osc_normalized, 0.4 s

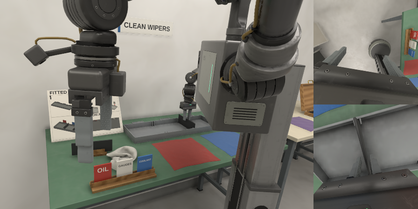R 87 -642 73, 0 0 -100, 88 48 0, 26. L 408 450 419, 0 0 -100, 0 -100 0, 110. Base. Camera 311 787 583, -1 -96 -28, -100 -1 6

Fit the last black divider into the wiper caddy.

[0.331, 0.274, 0.233, -0.003, -0.005, 0.218, 0.47, 0.000, 0.000, 0.000, 0.000, 0.000, 0.000, -1.00, 0.000, 0.000, 0.000]
